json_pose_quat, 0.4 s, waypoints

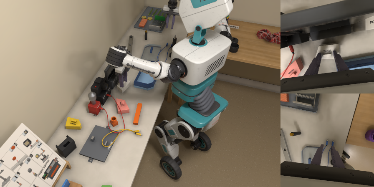R 550 -309 946, 2 1 -100, -85 -53 -3, 30. L 389 299 833, 0 0 -100, 45 -89 0, 48. Base. Camera -542 977 1928, 52 -46 -72, -66 -75 0
{"right": {"position": [0.550, -0.309, 0.946], "rotation": [0.011, -0.875, 0.485, -0.006], "gripper": 0.030}, "left": {"position": [0.389, 0.299, 0.833], "rotation": [0.001, -0.973, -0.231, -0.001], "gripper": 0.048}, "base": [0.000, 0.000, 0.000]}

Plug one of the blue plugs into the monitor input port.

{"left": {"rotation": [0.001, -0.974, -0.226, -0.001], "gripper": 0.028}}
